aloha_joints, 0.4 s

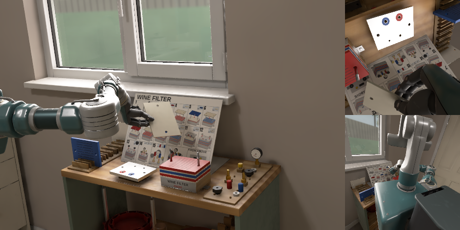R joints 93 57 -88 118 61 -64 -68, 591 -160 235, 88 -28 -38, -8 70 -71, 0, tips 15 40 124, 23 55 125, 6 54 125, -10 43 56, -22 42 51. Torso joints 623. Base. Camera -225 -1524 701, 54 80 -27, 82 -57 -7
[1.625, 0.987, -1.540, 2.064, 1.056, -1.111, -1.179, 0.00, 0.015, 0.040, 0.124, 0.023, 0.055, 0.125, 0.006, 0.054, 0.125, -0.010, 0.043, 0.056, -0.022, 0.042, 0.051, 0.623, 0.000, 0.000, 0.000]

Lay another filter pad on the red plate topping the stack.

[1.592, 1.228, -1.632, 2.006, 1.076, -0.940, -1.977, 0.01, 0.017, 0.054, 0.119, 0.023, 0.048, 0.122, 0.006, 0.047, 0.122, -0.011, 0.042, 0.056, -0.022, 0.042, 0.051, 0.623, 0.000, 0.000, 0.000]
